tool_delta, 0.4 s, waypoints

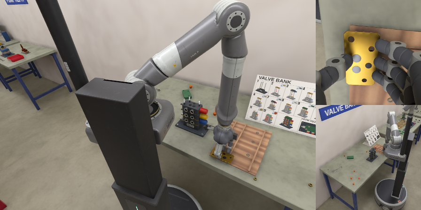R 244 827 668, 1 100 1, 57 -1 82, 34, tips 0 -38 176, 30 19 178, 0 19 177, -30 18 179. Base. Camera 860, -7 59 81, 99 12 0

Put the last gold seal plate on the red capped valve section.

R501501484500500500485t500514497i500492497m500496499r500493498 B500500500
